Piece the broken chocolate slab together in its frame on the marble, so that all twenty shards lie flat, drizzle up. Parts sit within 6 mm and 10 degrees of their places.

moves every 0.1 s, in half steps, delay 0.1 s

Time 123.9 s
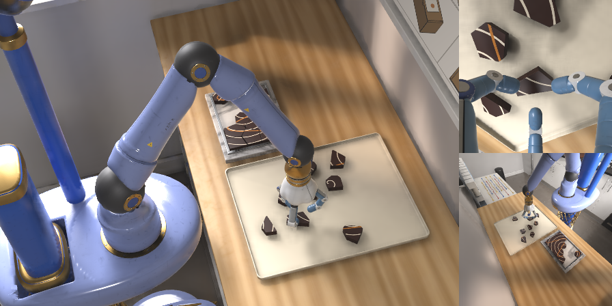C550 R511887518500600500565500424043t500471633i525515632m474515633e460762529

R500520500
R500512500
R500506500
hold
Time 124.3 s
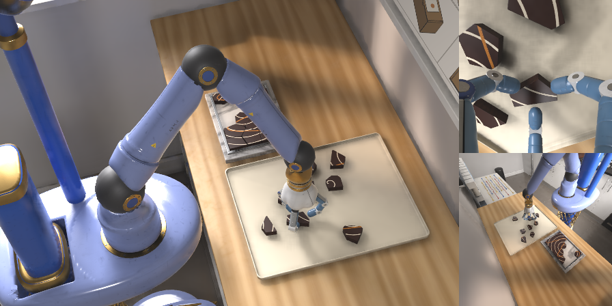C550 R512891519500600500565500424042t500471633i525514632m475514633e463764529

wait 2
Rt500506500i496498500m504498500
hold
Ri496498500m504498500
Rt500503500i496498500m504497500
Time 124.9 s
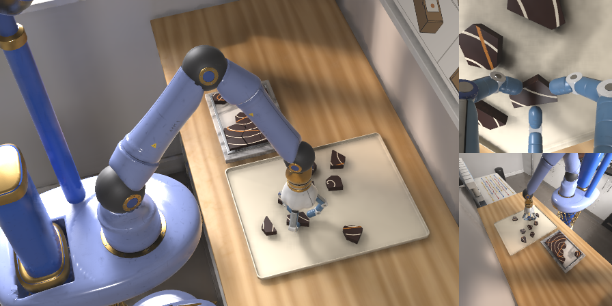C550 R512892519500600500565500424035t500475633i522513632m477513633e463764529

Rt500503500i499499500m504497500
Rt500500499i498499499m503499499
Rt500502497i494497496m506497496
Rt500504496i492496495m508495494
R500496500t500504497i493497496m506496496
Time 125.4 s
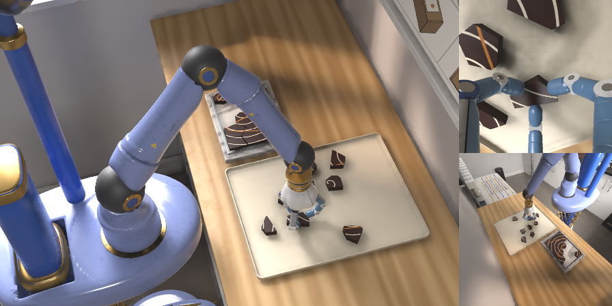C550 R512892519500600500565500424032t500476633i521512633m479512633e463764529

R500488500t500504498i494497497
R500478500
R500466500
R497462509500492500500
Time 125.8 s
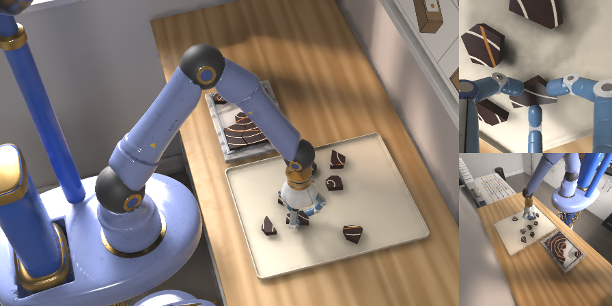C550 R512889519500600500565500424032t500476632i520512632m479512633e462763529

R493466525500478500500
R487474555500452500500
R481480591500420500500
R476486612500402500500i494497497m508496496
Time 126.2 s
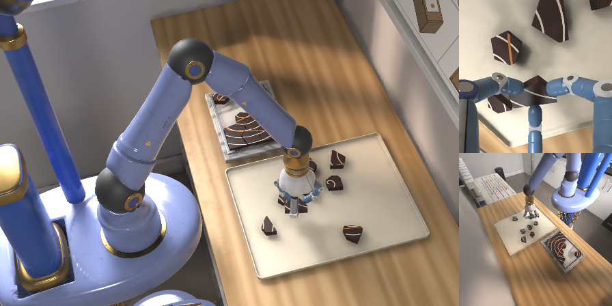C550 R510882525500600500578500438032t500476632i520511632m479512633e456758529

R473490620499396502500t500505497i493497496m509495495e476498528
R473496620499394502500t500506497i492496496e481506530
R475498621500394500500m509494494e489510526
R474498618500396500500e495512526
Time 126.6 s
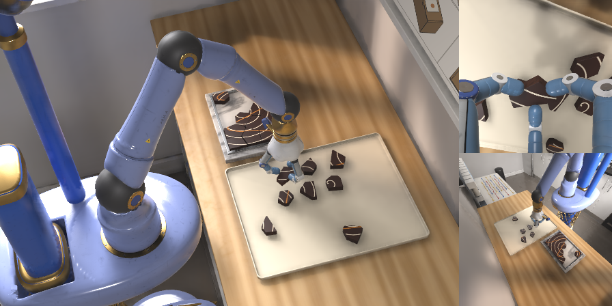C550 R504880551500600500599500512031t500476632i520511632m479512633e450758534

R474500618502396501500i493497496e499516527
R474502618502396501500
R473500620502394501500
R474500618500394500500
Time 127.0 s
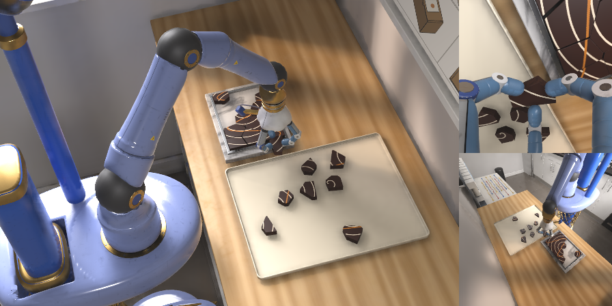C550 R498880577500600500560500580031t500476632i519510632m478512633e450762541

R476500619500396500500
R473500620502396501500
R473502620502394501500
R474502618502394501500
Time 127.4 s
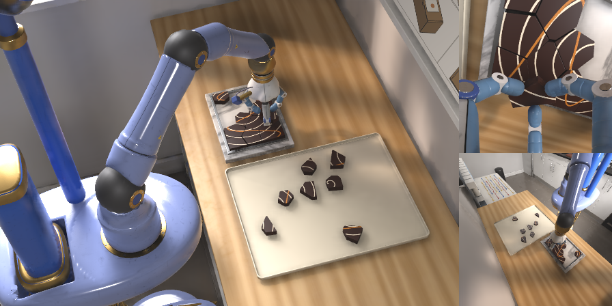C550 R491880603500600499483501599031t500476632i519510631m478512633e452771549

R473504620502396501500
R477506602502412501500
R485506567500440500500
R492504535503466499500
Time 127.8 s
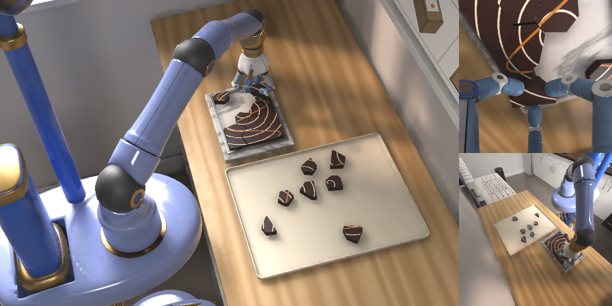C550 R485880628499600499420500560031t500476632i519510631m478512633e454787559

R495502513503488499500
Rt500504497i495499498m509494494
Rt500503498i497500499m508495495
hold
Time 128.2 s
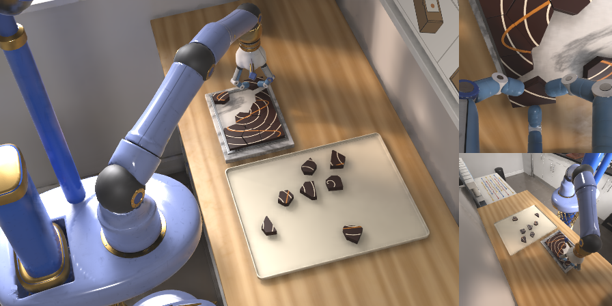C550 R484881633500600500412500547031t500476632i519510631m478512633e453792562

R503502497506498502500
R502510494511492504500
R503516492513490505500
R501518496
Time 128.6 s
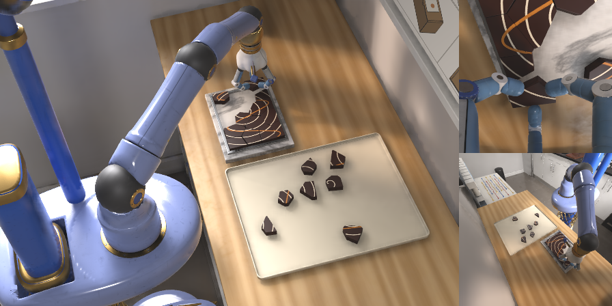C550 R484882632498600504411497545031t500476632i519510632m478512633e455790560

R501518498
R498518499
R500514500
R504506501m508494494
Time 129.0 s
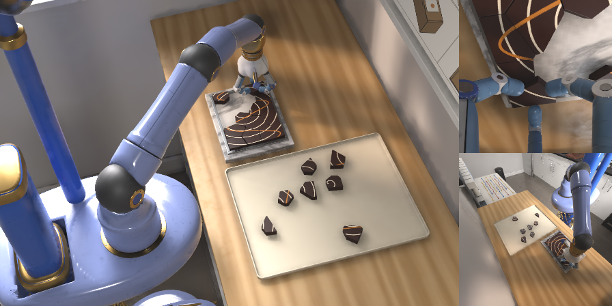C550 R484886632497600507410494542031t500476632i519510632m478512633e457790559

R503500503
R503500503
R503500503
hold
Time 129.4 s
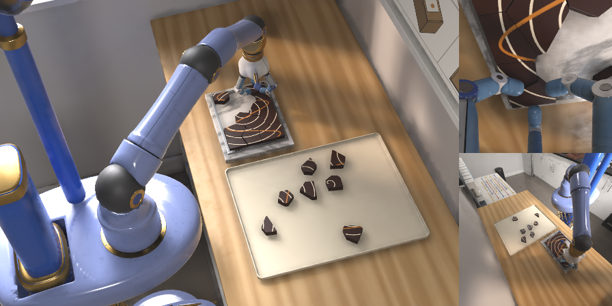C550 R485887632497600507410494542031t500476632i519510632m478511632e457792560

hold
Ri498500499m506496496
Rt500501500i499500500m502499499
R501498498t500499500i501500500m499500500
Rt500498500i501501500m499501500
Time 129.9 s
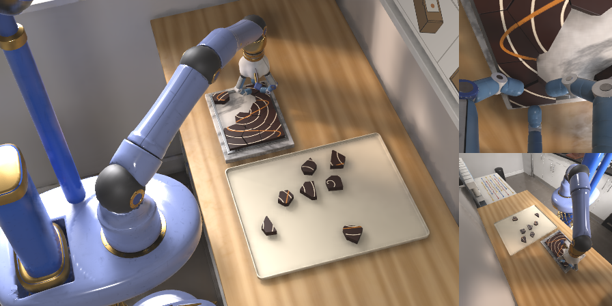C550 R485887633497600507410494542031t500476632i519511632m478511632e457792560

Rt500497500i502501500m498501500
Rt500494500i506504500m495503500
Ri506504500m496503500
Ri505503501
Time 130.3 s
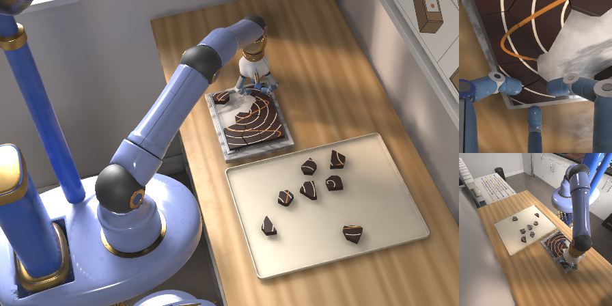C550 R485887632497600507410494542037t500472633i522512632m476513632e457792560

R500498500
R500488500
R501478498
R509476486500506500500
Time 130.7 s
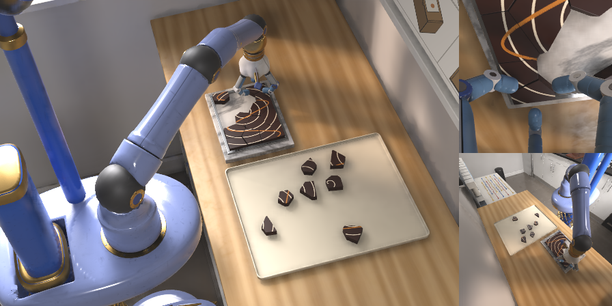C550 R485886632497600507410494542045t500469632i526515633m473515632e457792559

R523478470498512499500
R547482442497522501500
R566486419497532501500e522464461
R573494407497536501500e523468459
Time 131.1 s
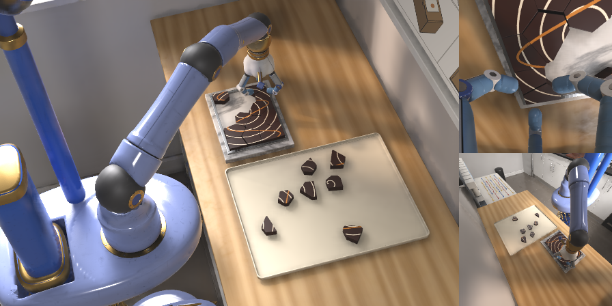C550 R491881626498600506414495551045t500469632i526515633m473515633e459786555

R572498407496534501500
R572498407495534502500
R574498407496536501500
R575500405496536501500
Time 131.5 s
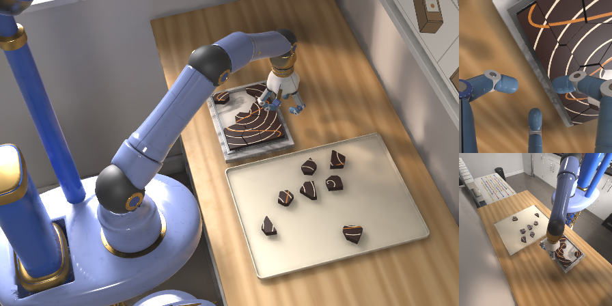C550 R507881606498600505431495572045t500469632i526515633m473515633e464780545

R573500407496536501500
R573502407496536501500
R572504408496536499500
R574506409496536499500
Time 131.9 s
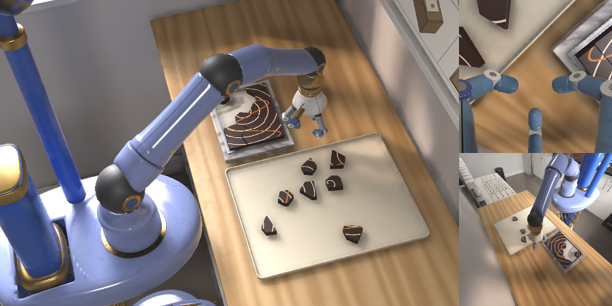C550 R524881585499600502453497588045t500469632i526515633m473515633e471779537

R569508412496534499500
R553512434498524499500
R531510460498514499500
R515506482498508499500
